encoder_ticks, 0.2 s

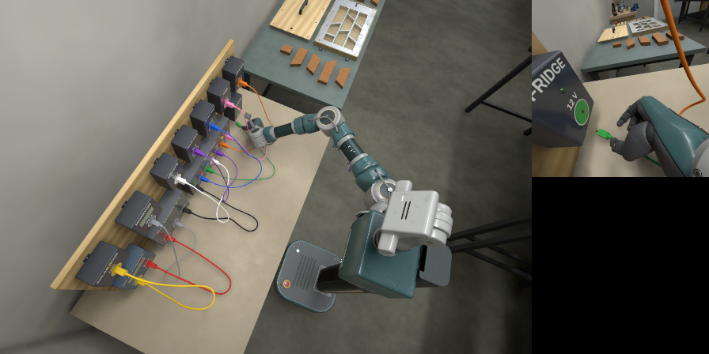R joints 83 48 -120 70 -139 63 -1, 669 -464 56, 70 -12 -71, -31 -94 -14, 12, tips 15 28 124, 16 66 126, 6 44 75, -10 40 66, -22 39 60. Torso joints 766. Base. Camera 378 265 1211, 7 -40 -91, -93 -37 9
2998,2596,681,2843,463,2759,2036,12,15,28,124,16,66,126,6,44,75,-10,40,66,-22,39,60,766,0,0,2048

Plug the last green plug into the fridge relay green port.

2982,2563,679,2790,467,2754,2021,12,16,28,124,16,66,125,6,44,75,-10,40,66,-21,39,59,766,0,0,2048
